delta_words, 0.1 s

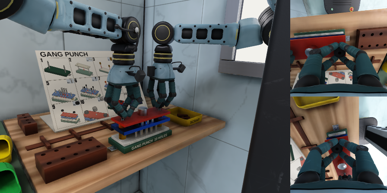R 58 183 631, 0 100 0, 51 0 -86, 0, tips 20 -8 131, 19 8 130, -19 8 130, -19 -9 131. L -56 184 536, 0 100 -1, -81 0 -59, 0, tips 19 7 130, 19 -7 130, -19 -7 130, -19 9 130. Base. Camera 295, 1 25 97, 100 -3 0

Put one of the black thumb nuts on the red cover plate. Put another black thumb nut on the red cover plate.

R down 7 tipaway 0 open 1t499500499i500500500m500500500r500501500 L down 6 tipaway 0t499496498i500507497m500506497r500494497 B500500500
